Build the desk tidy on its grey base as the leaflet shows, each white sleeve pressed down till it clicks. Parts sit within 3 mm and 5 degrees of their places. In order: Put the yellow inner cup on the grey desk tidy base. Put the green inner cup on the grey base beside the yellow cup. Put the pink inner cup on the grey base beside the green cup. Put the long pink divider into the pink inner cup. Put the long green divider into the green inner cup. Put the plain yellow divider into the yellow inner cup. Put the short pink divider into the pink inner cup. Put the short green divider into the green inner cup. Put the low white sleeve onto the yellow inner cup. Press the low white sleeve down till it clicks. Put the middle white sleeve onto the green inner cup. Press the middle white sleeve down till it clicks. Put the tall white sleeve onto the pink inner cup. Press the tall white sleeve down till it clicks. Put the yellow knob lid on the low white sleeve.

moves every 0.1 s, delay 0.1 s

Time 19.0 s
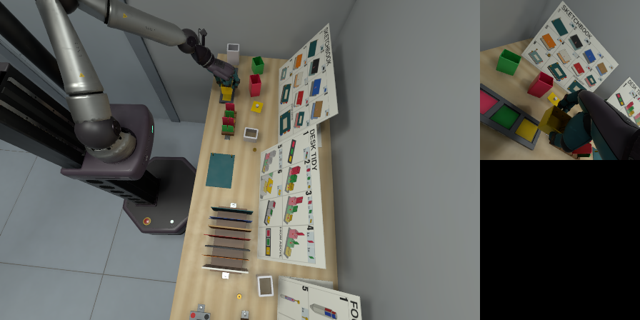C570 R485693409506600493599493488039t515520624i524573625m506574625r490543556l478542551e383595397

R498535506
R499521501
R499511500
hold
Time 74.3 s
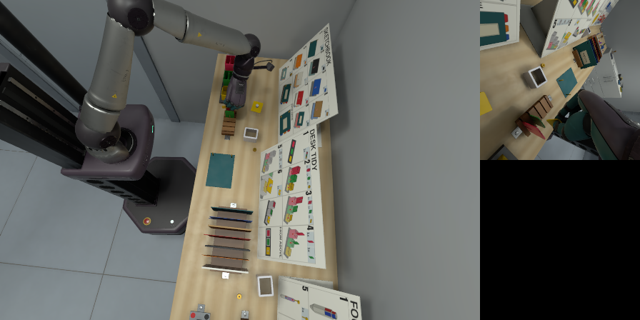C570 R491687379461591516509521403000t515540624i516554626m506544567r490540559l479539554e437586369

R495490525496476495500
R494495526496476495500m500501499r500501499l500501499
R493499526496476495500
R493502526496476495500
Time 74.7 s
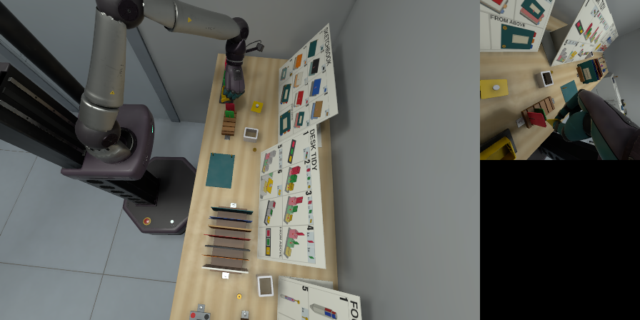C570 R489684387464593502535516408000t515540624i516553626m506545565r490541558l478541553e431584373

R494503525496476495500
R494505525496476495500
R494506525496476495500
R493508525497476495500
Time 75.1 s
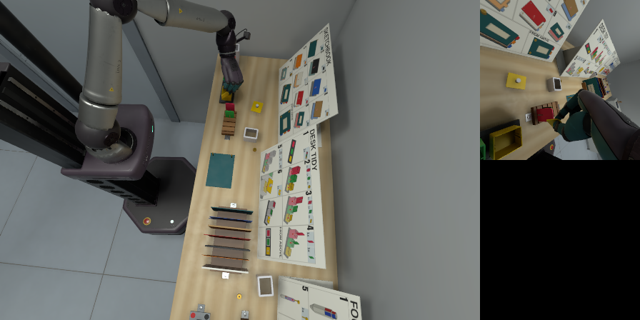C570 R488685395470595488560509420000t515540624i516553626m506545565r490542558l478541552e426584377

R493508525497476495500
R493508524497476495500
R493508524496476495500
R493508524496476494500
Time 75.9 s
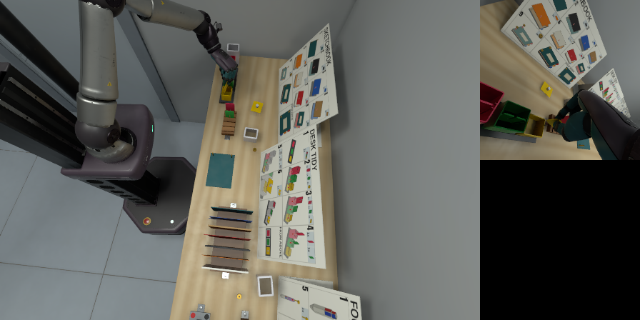C570 R486691411493595469593495463000t515540624i516553626m506545565r490542558l478541552e416586384

R495518513498486497500
R497516507499492498500
R498510503
R499504501
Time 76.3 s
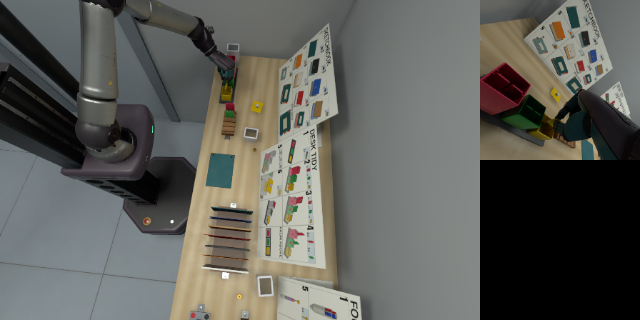C570 R485696416501594466597491478000t515540624i516553626m506545565r490542558l478541552e414589387

hold
hold
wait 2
R499501498499498500500
R499503498498497500500
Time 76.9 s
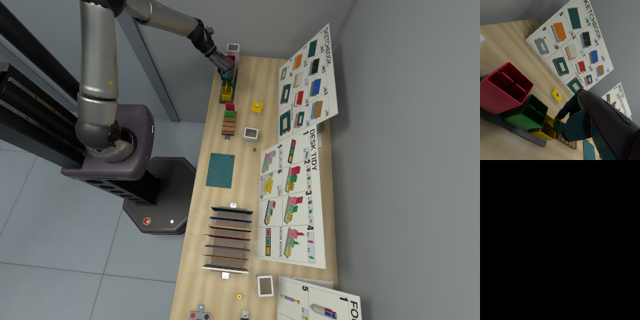C570 R485697416501594466597491478000t515540624i516553626m506545565r490542558l478541552e414589388

R499505499497495500500
R499505499497495500500
R499505499
R499505498
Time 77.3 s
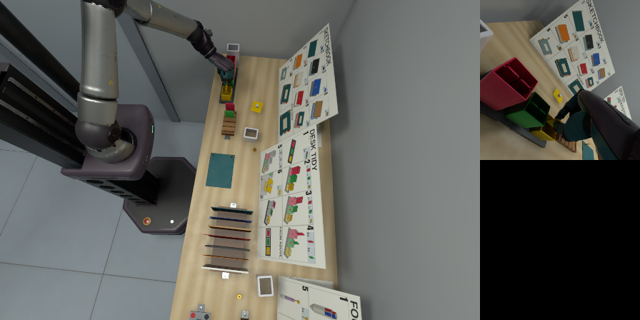C570 R485699416502593463598491483000t515540624i516553626m506545565r490542558l478541552e414590388

R499504497
hold
R499502498498500500500
R499504500496500500500
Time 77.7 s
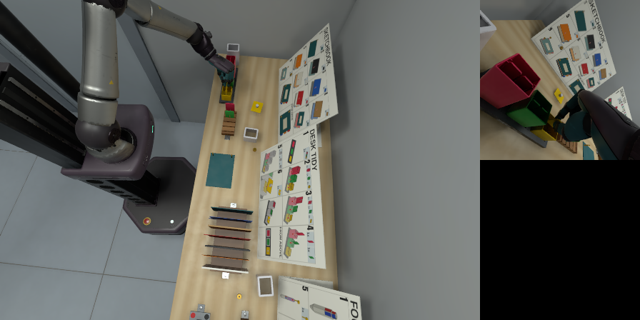C570 R485700415503593463598491484000t515540624i516553626m506545565r490542558l478541552e414590389

R499506501496500500500
R499507501496500500500
R500506501
R500505501498500500500
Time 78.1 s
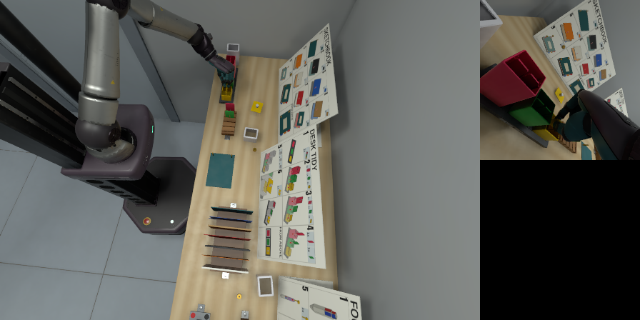C570 R485702415503591459598490484000t515540624i516553626m506545565r490542558l478541552e414593391

hold
Rt502506498i501492497r500501499
hold
hold
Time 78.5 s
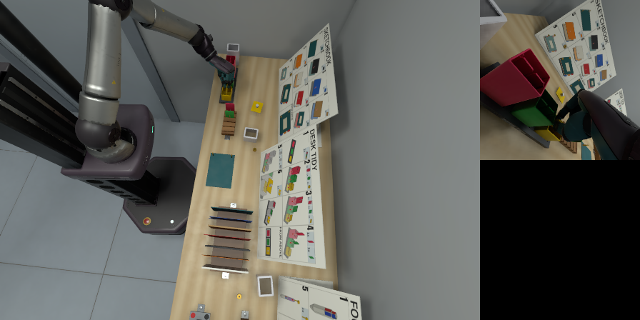C570 R485703416502590457598490484000t515540624i516553625m506545565r490542557l478541552e415594392

hold
R499502499
R499504499499499500500t502505499i501495499
R499505499t500502500i500498500
Rt500499500i500501500
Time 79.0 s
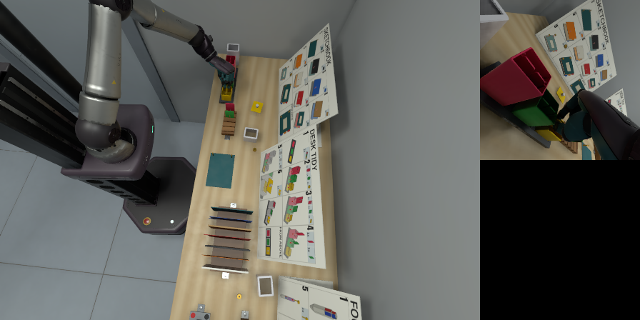C570 R485704416503590457598490485000t515540624i516554626m506545565r490542557l478541552e415595393

Rt500497499i500502499
hold
Rt500499500
Ri499502500m500500501r500499501l500500501
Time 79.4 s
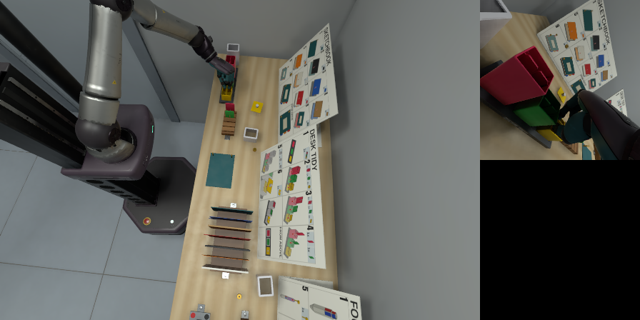C570 R485705416503590457598490485000t515537623i516555625m506545565r490542557l478541552e415596393

Rt500500501m500498504r500498503l500499504
Rm500499503r500497504l500499503
Rt500499500m500498505r500499506l500500503
Rl501499503
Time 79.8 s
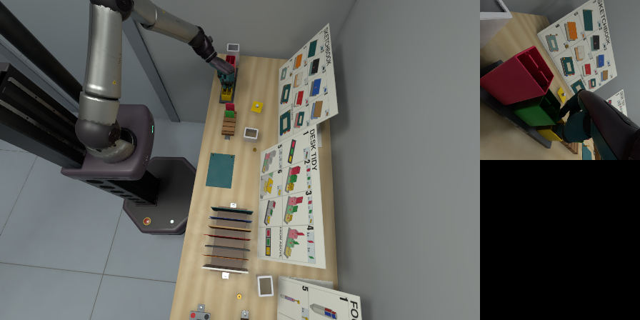C570 R485705416503590457598490485000t515537624i516557625m506544568r490540561l478540555e415596393

Rm500499504r500501503
Rr500500502l501499503
R500494499m500501502l500500501
R500486499l500500501
R500475496501500501500m500501501
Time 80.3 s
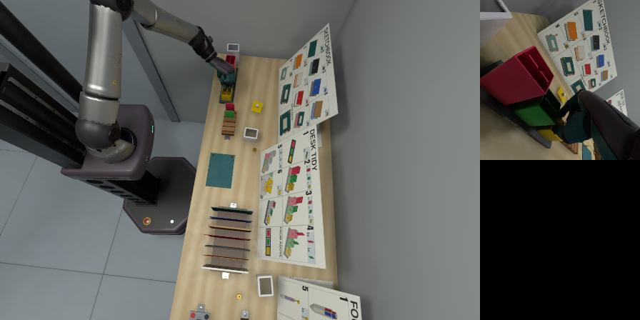C570 R485705416503590457598490485000t515536624i516557625m506542573r490540565l479539559e415595393

R500467491503500501500m500501501
R502466480506499501500
R504471468509499502500
R506478457511498503500t500487500i499513500
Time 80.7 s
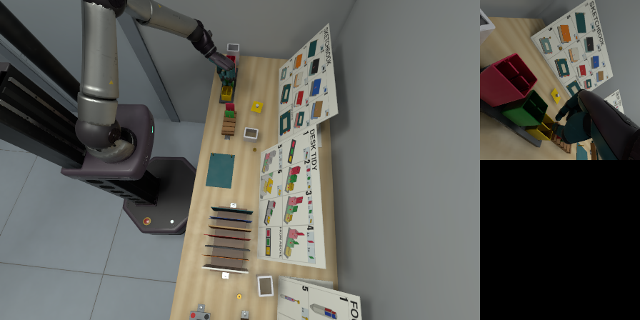C570 R485696414502591459599491485000t515536624i516557625m506544574r490540566l479539559e414589387

R506482452513498503500t500478500i499523500
R506485450514497503500t500480500
R506485450515498503500
R505492455513498503500
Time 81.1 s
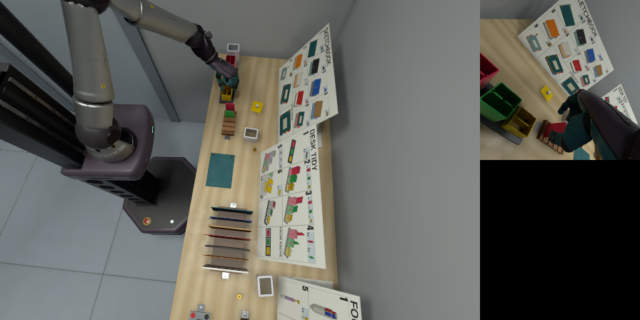C570 R487690400500596472599496487028t515518624i515577625m506544574r490540566l479539559e412577374

R504502464510498502500
R502509476507499501500
R501510487
hold
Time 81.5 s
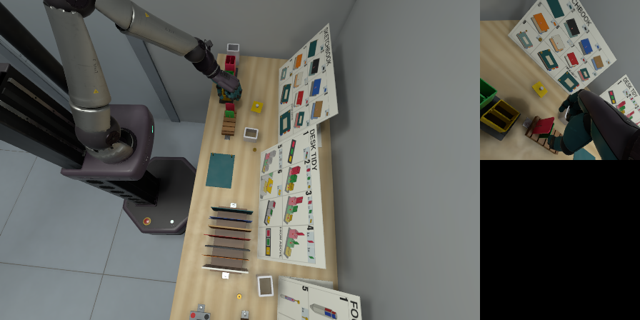C570 R489689388498599484599500489034t515514624i515580625m506544574r490540566l479539559e412572364

R500502497
hold
hold
R499500499
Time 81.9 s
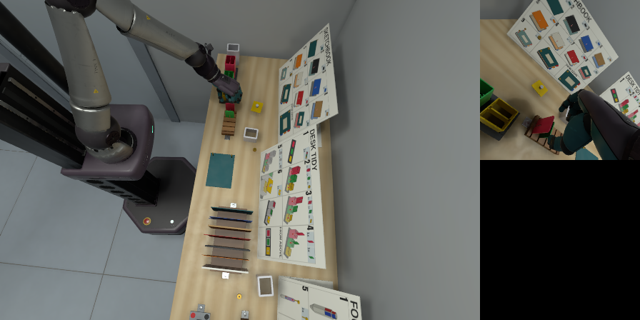C570 R489691387498599486599500489034t515513624i515580625m506544574r490540566l479539559e412572365

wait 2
R499505499
R499511499500499500500
R499516499
R499516499
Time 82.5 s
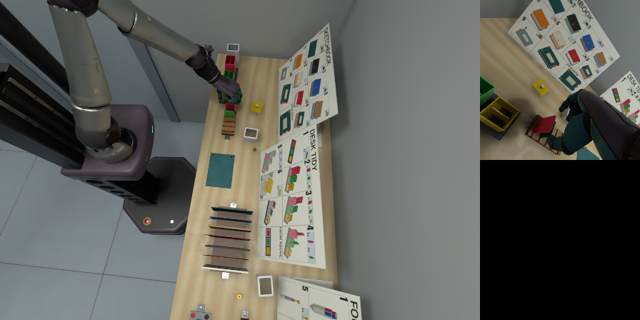C570 R489693387498599485599500489034t515513624i515580625m506544574r490540566l479539559e413573366

R499511499
hold
hold
Rt500506500i500495500
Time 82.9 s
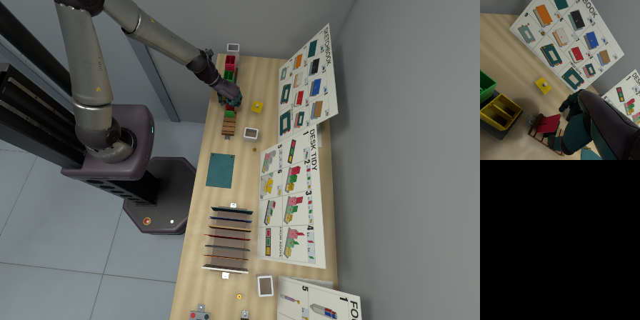C570 R489697387498599485599500490034t515513624i515580625m506544574r490540566l479539559e414575370

hold
Rt500506500i500495500
Rt500504500i500495500
hold
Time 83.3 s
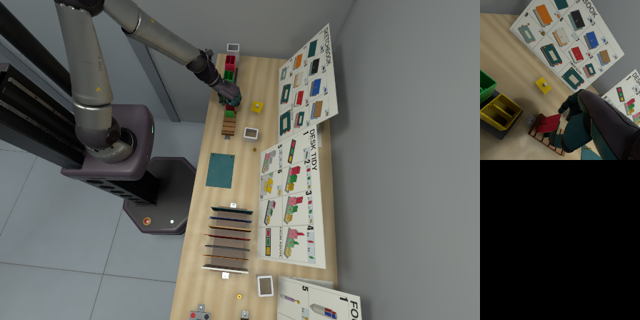C570 R489697387498599485599500490025t515520624i515575625m506544574r490540566l479539559e414575370

Rt501516497i502484497m500500498r500500498l500500498
Rt502527492i503474492m500500497r500500497l501500497
Rm500500497
R499498499t501511497i501491497m500500497r500500497l501501497
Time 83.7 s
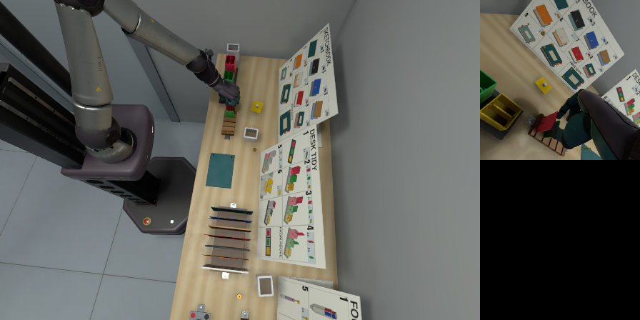C570 R489697386498599485599500490000t516539620i517554621m506544572r490540563l479539557e414575370

R499490500t500494503i499506503m500500497r500500497
R499480501t499486504i498514504m500500497l500500498
R499466509i498513504m500500497r500501497l500500498
R498458519499500499500i499508502m500500497r500501499
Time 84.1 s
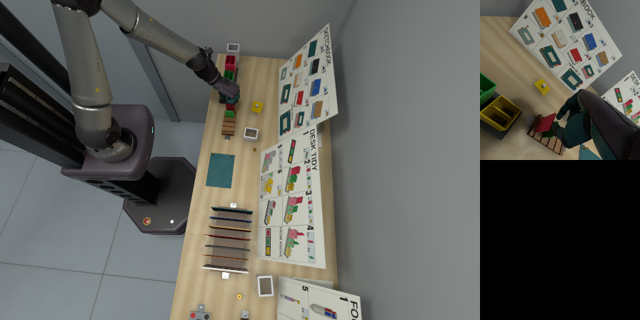C570 R489692387498599486599500490009t515530623i516564624m507544568r491540560l479540554e413572366

R497459535t500492501i500507501m500498505r500500503l500498503
R496467547499501498500t500494501i500505501m500498505r500500503
R497480539
Rm500501503r500500502l501500502
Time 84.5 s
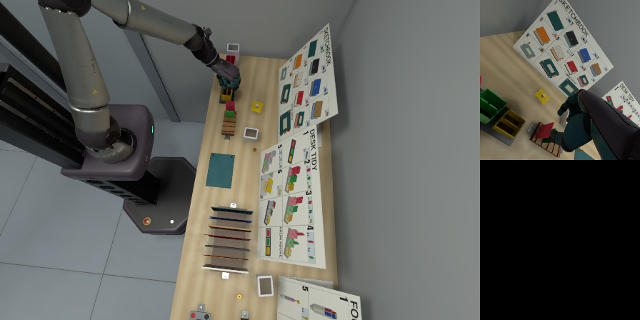C570 R489681398500599485599498489019t515523624i515571625m507542571r491540562l479538557e411571363

R499496507
Rr499500502
R499499500r499500502l500501501
R499499499t500498500i500502500r500500502
R499502493501500500500t500492500i500508500l500501501
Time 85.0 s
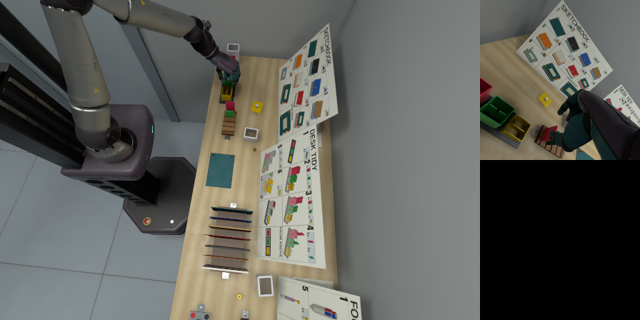C570 R488680402500599484599498489020t515522624i515571626m507543574r490540564l479538558e410571365

R500506484502500500500r500500501
R501513472504500500500
R502519462506499501500
R502523464506499501500
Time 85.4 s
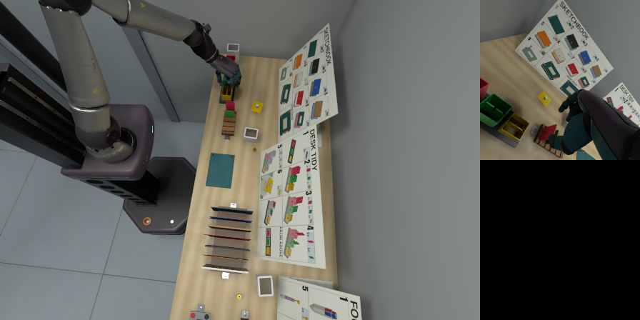C570 R489682398500599486599498489031t515515624i515579626m507543574r490540566l479539559e410571363

R501524473
R499520486
R499514493501500500500
hold
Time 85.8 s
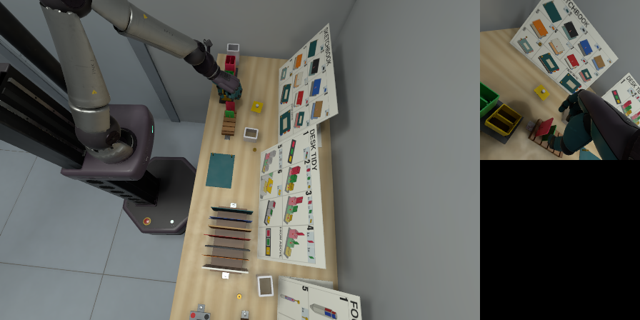C570 R489689389499600491599500489032t515514624i515579626m507543574r490540566l479539559e411571363

hold
R499500499
hold
hold
R500505500
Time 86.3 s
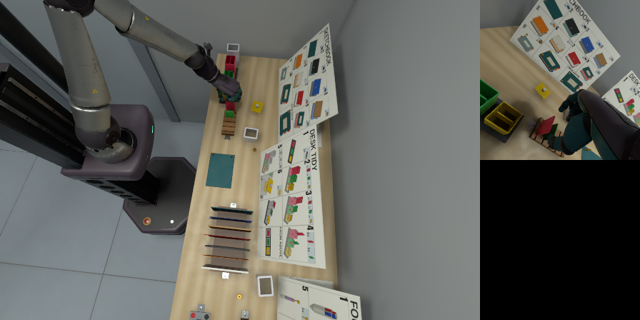C570 R489691389499600492599500490032t515514624i515579626m507543574r490540566l479539559e412572365

R500511499
R499515499
R499515499
R499511499
